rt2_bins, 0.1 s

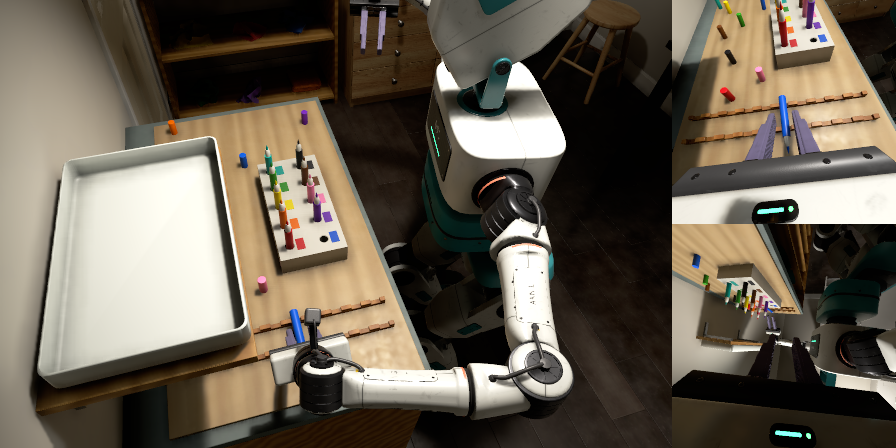R 260 -335 270, 12 92 -37, -99 13 0, 31. L 449 363 76, 15 -68 -72, -98 -22 0, 31. Base. Camera 403 792 929, -3 -64 -77, -100 4 0

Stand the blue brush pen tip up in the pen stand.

0 128 128 128 128 128 128 194 129 126 124 128 128 128 194 128 128 128
